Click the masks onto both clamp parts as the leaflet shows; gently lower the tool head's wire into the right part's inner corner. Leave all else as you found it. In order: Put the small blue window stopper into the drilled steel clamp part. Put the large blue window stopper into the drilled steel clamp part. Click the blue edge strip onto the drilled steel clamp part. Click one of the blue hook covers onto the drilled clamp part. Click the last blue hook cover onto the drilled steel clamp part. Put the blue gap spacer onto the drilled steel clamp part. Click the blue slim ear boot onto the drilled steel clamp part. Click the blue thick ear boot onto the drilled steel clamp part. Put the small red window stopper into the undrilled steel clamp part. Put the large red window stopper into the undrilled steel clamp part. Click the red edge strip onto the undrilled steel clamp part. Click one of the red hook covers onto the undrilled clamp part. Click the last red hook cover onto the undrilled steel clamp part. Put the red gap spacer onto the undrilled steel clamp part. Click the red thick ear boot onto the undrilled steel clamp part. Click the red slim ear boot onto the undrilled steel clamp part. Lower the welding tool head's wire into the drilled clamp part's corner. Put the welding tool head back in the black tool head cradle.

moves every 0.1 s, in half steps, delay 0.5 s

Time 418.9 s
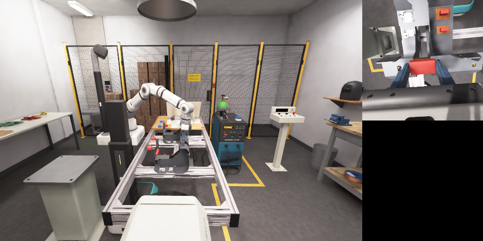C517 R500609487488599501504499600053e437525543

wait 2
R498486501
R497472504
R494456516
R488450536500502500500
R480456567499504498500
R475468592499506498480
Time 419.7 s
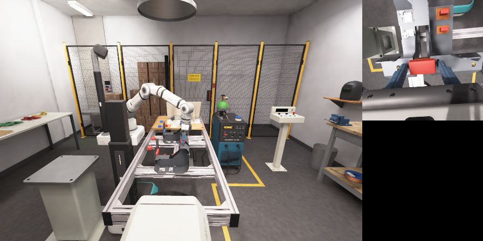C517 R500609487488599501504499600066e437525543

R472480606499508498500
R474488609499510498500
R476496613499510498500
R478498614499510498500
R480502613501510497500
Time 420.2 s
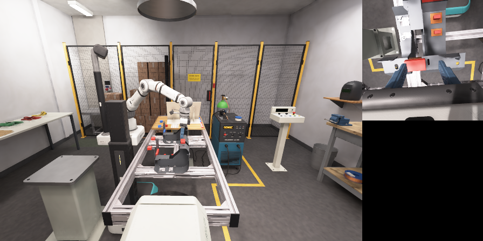C517 R497598497489599501506500600066e431512552

R482504612501510497500
R482504612499510498500
R480504613499510498500
R480506613502512499500
R482508612502512499500
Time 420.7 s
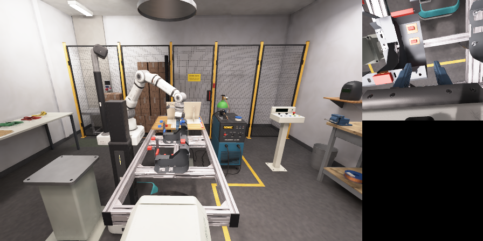C517 R490596525490600500515502599046e421498569

R484508611501510497500
R483508614501510497500
R480510613501510497500
R480512613501510497500
R480512613501510497500
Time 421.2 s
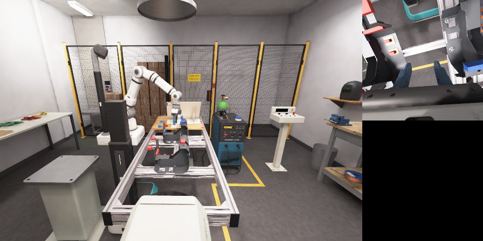C517 R484598555492600500525502597046e412491582

R480512613501510497500
R480514613501510497500
R482514612501510497500
R481516610501510497500
R479518611502510499500
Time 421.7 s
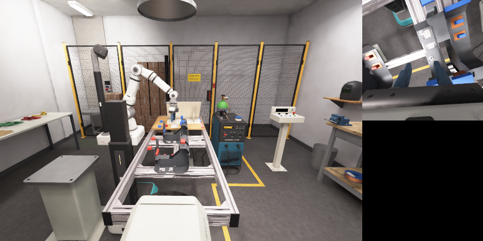C517 R479600584494600500533502594046e406488592

R478520612502510499500
R478524612501510497500
R476526609501510497500
R473530608504510498500
R470536605504510498500
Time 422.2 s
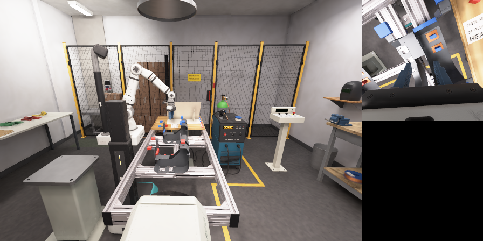C517 R474604610497600499541502591046e403487599

R466542602501510497500
R461550596501510497500
R459558586502508499500
R463560566502506499500
R472556549
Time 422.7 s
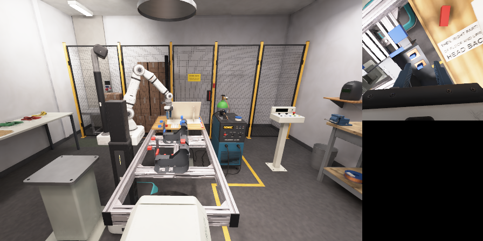C517 R466611641498600500550501586046e406489612

R484542527
R494530510
R498514501
R500506500
R500500500
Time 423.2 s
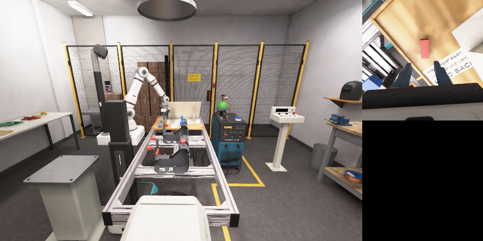C517 R456625662500600499556501583046e411495625

hold
hold
hold
hold
hold
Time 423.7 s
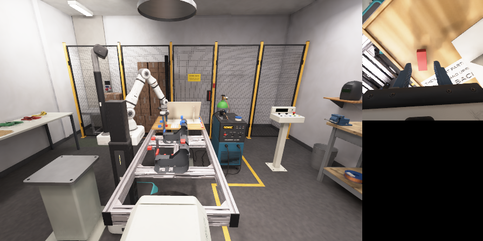C517 R454630664500600500556500583046e412496628

hold
R501508497500502500500
R503516496
R503530496500502500500
R503540496
R501542497
R502534499
R500522500
R500514500
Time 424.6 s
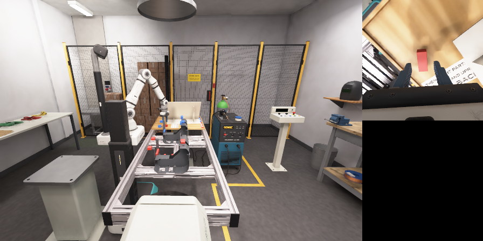C517 R455634664500600500557500582046e415498629

R500506500
hold
hold
R500500500500500500460
R500500500501500502460
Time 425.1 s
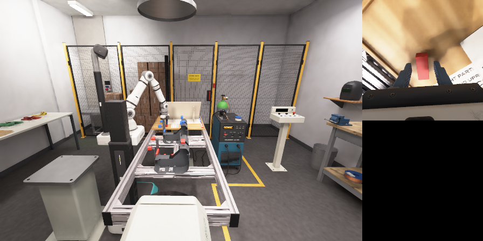C517 R455641663500600500558500582046e419502633

R500500500500500500460
hold
R498500501500500500462
hold
hold
hold
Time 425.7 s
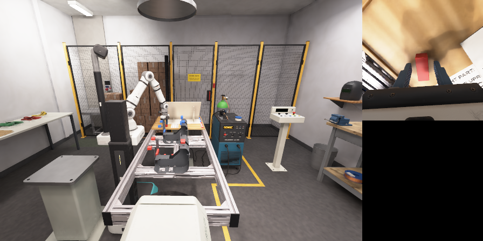C517 R455642663500600500558500582037e420502633

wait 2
R502486499
R503474496
R515460484500502500500
R528456469500504500500
R549458448500510500500
R560464430500514500500
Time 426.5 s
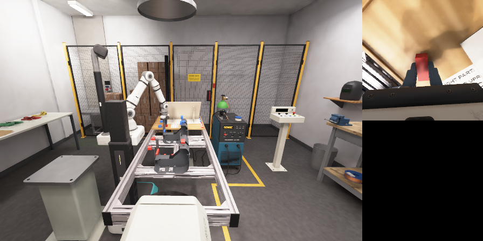C517 R455642663500600500557500582022e419502633

R561468414500518500500
R553470406500520500500
R544470400497520499500
R536470397497520499500
R530470395497520499500
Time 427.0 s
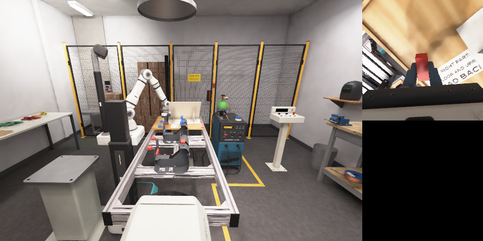C517 R462632656500600500561500579022e418497623

R523468394500522500500
R519468394500522500500
R516470393498520501500
R516470393497520499500
R513470392497520499500
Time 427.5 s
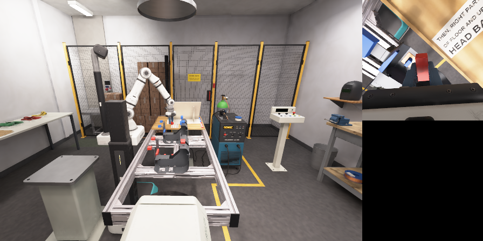C517 R475624631500600501574500567022e417494609

R511470391498520501500
R511468391498520501500
R513468392498520501500
R513470392498520501500
R514472394498522501500
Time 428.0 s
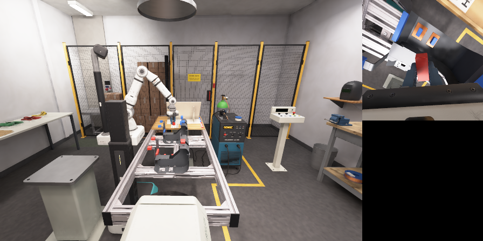C517 R480616603500600501586499552022e414491597

R514472394497522499500
R516470393497520499500
R516470393498520501500
R518470392500520500500
R520470393500520500500
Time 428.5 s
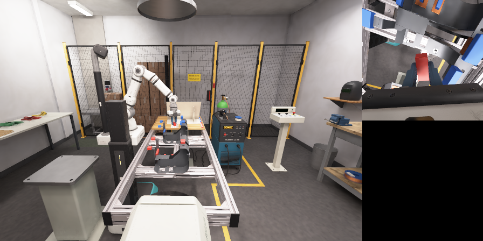C517 R483608575500600501594500535022e412491587

R521470395498520501500
R521470395498522501500
R524470396498522501500
R522470397499520498500
R522476406499516498500
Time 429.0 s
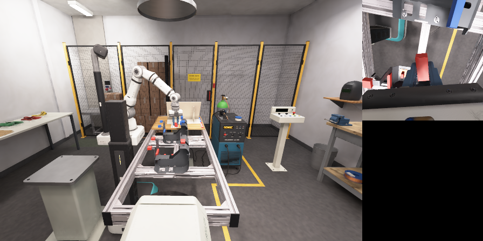C517 R488600548500600501598500517022e415493577

R519484418500510500500
R516502440498506501500
R511520462
R505526482
R502522495
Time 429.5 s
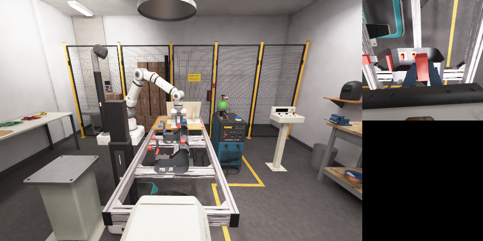C517 R494592521500600501600500499022e421500564

R500514500
hold
hold
hold
R500502500
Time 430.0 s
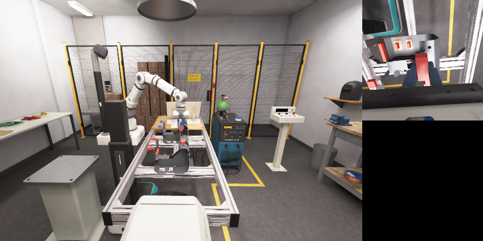C517 R497595509500600500600500495022e425505559

R500506500
R501510502
R501510502
R501508502
R498508501
R498510501
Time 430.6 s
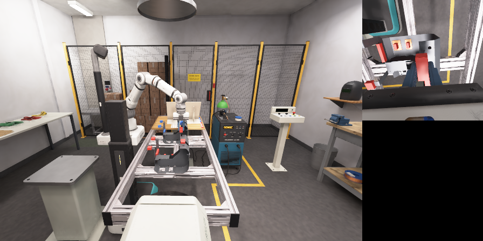C517 R497597509500600500600500495022e426505558

R500510500
R500510500
R500510500
R500510500
R500510500
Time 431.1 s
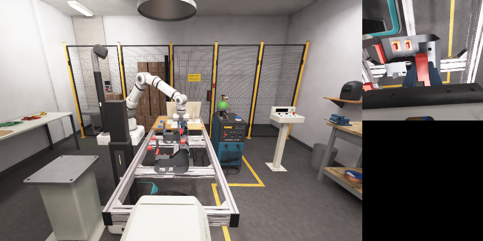C517 R497600509500600500600500495022e426506558

R501510502
R501510502
R500510500
R500510500
R500510500
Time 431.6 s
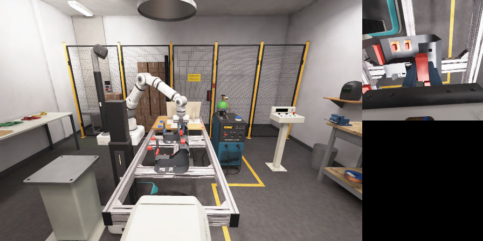C517 R497602509500600500600500495022e427506558

R501510502
R501514502
R501518502
R501522502
R501526502
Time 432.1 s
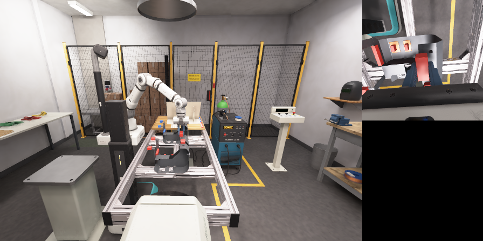C517 R497605509500600500600500495022e428507557

R501528502
R503500501
R501500502
hold
hold
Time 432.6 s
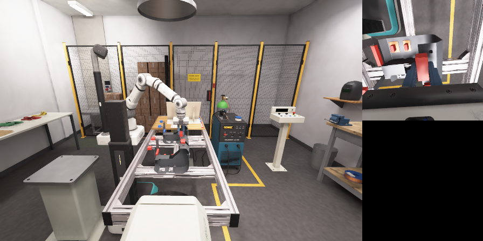C517 R497605509500600500600500495022e428507557

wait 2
R501498502
R501496502
R501498502
R501500502
hold
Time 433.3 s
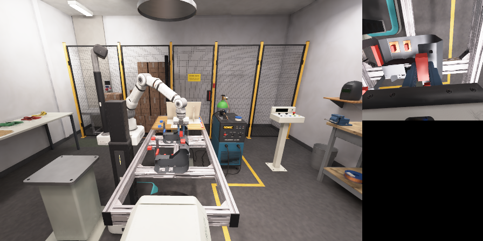C517 R497605509500600500600500495022e428507557

hold
R501500502500500500513
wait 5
R498488501
R498476501
R500460504500496500500
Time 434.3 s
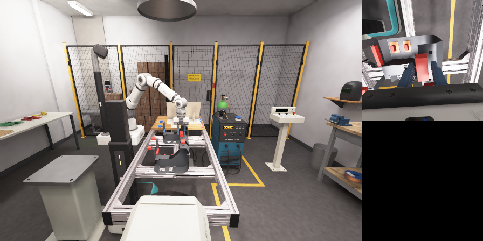C517 R498605509500600500600500495035e428507557

R501454511500492500500
R503462530500486500500
R501478550500482500500
R504488573500476500500
R508488587500472500500
R509488584500474500500
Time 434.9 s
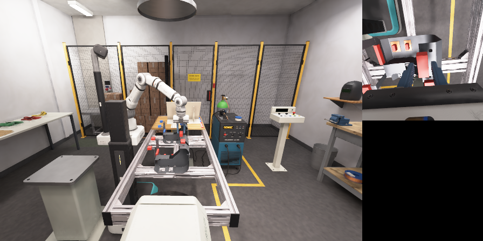C517 R497599510500600500600500497035e426505559

R506490570500478500500
R504492547501486502500
R502496528501492502500
R502498514
hold
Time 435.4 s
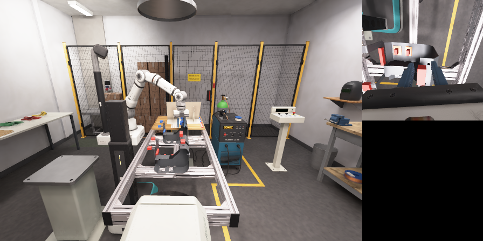C517 R498594526500600500599500517035e422499569

hold
hold
hold
B506500500
B517500500
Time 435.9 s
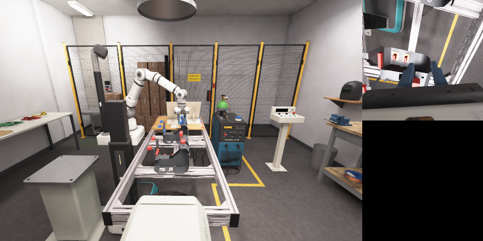C517 R499593535500600500597500526035e421498572

B529500500
R501498506 B539500500
B547500499
B551500499
B552500499
B549500499
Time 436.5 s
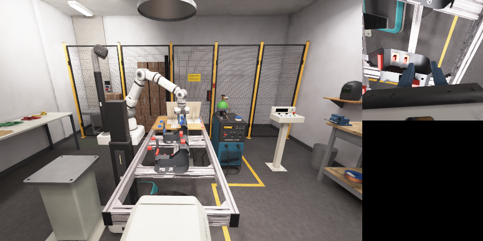C517 R499593539500600500597500526035e422498579

B544500499
B535500499
B523500499
B511500499
hold
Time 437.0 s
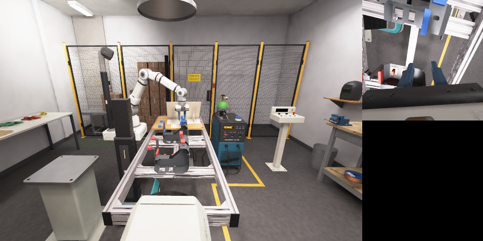C517 R501593565500600500597500526035e423498604

hold
hold
R500496513 B500500500
R502492528500498500500
R504482556500494500500
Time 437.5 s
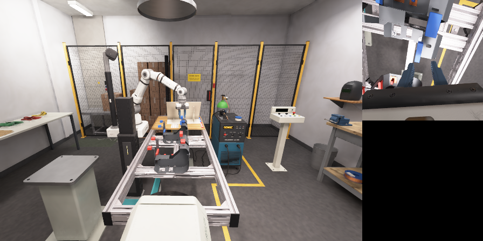C517 R502592577500600500597500526035e424498614

R504476580500488500500
R506470597500478500500
R506468606500468500500
R507466609500464500500
R505466610500464500500
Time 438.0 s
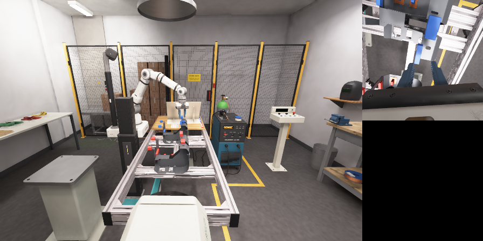C517 R502591581500600500596500526035e423496617

R505466610501464502500
R507466609503464501500
R507468609503464501500
R507468609502464499500
R507470609500464500500
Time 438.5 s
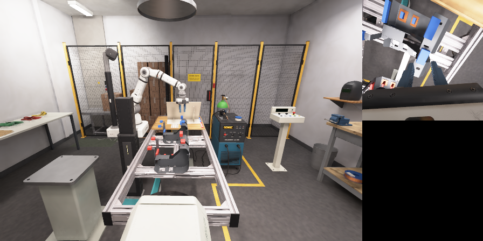C517 R503583607500600499587501549035e417492628

R508472611500464500500
R508474611501464502500
R508476611503464501500
R508480611502464499500
R508482611502464499500
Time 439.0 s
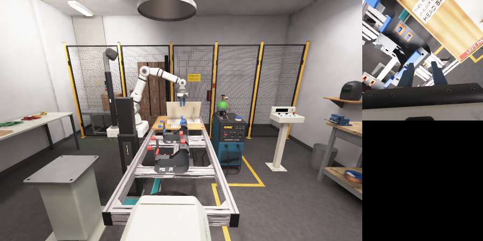C517 R504575636500600499567500574035e415490637

R509486613500464500500
R509494613500464500500
R510502615500464500500
R509508613503464501500
R510518610503464501500
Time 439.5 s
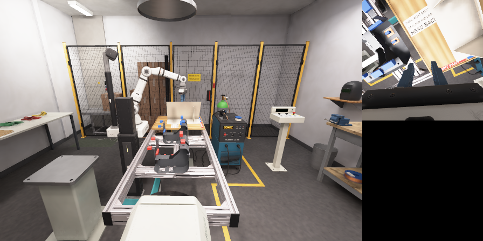C517 R506569665500600499539501592035e417492647

R512528609502464499500
R511538608500464500500
R509548604500464500500
R509558595502466499500
R509566591502466499500
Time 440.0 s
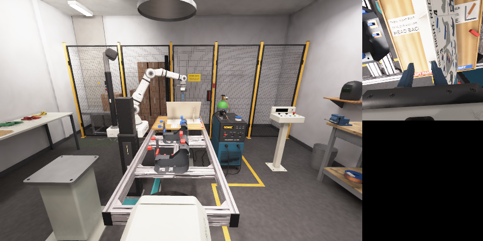C517 R508568694499600500507500600035e424497659

R510572586502464499500
R508578583500464500500
R510582577500464500500
R509586575500464500500
R509588571502464499500
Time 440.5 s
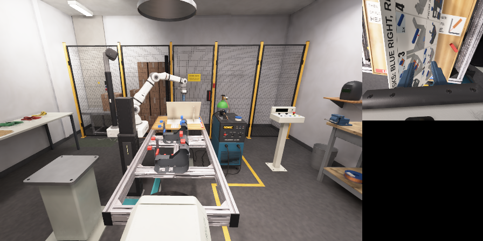C517 R510581721500600500475500597035e433509673

R508590569502464499500
R508590565502466499500
R508590560500472500500
R508582549500482500500
R505570535502490499500
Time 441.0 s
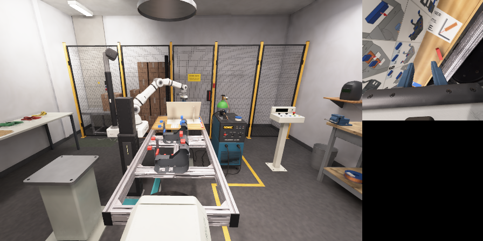C517 R512602742499600499445500584035e441525687

R502548519
R502530508
R501514502
hold
hold
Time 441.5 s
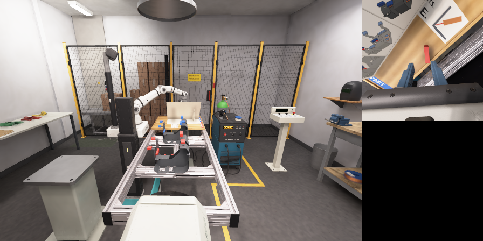C517 R514625757499600499427500568035e447544698

hold
R495506498
R491514495
R489528494
R489538494
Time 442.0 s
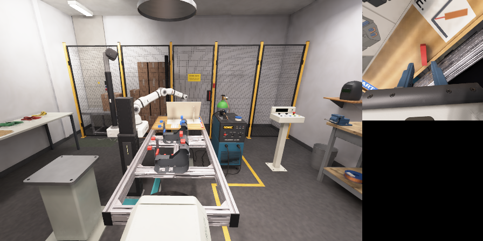C517 R514630758500600500426500568035e447547699

R491540495
R495534498
R497524499
R500516500
hold
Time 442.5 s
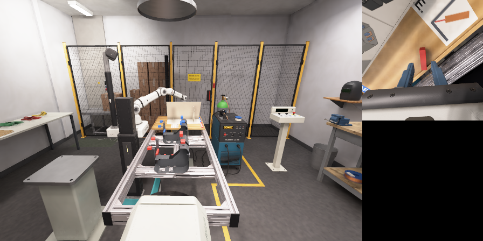C517 R512636757500600500426500568035e447546699

hold
hold
R500500500499500498465
hold
hold
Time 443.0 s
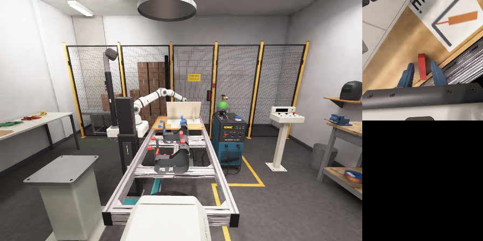C517 R512642757500600500426500568035e447548699

hold
hold
hold
hold
hold
hold
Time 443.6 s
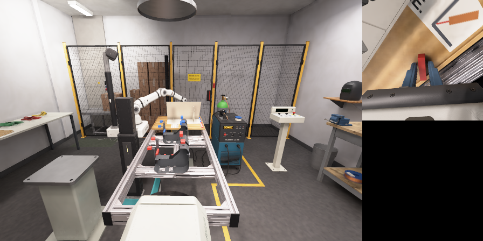C517 R512642757500600500426501568014e447548699

hold
R499486498
R498470496
R496442486
R492422473
R486406456501496502500
R481402445499494503500
R481402440498494501500
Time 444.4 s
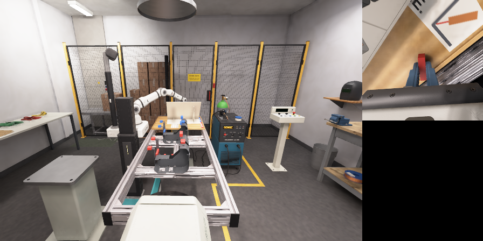C517 R512639757501600500426501568013e447546699

R480404439498492501500
R479406437500492500500
R480406434500494500500
R480406434498494501500
R479408432498492501500
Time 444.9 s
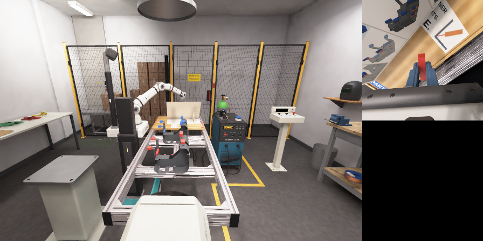C517 R508616746500600500424500565013e441526689

R480412430498492501500
R479414426498492501500
R479418422498494501500
R476426416500494500500
R474436408500494500500
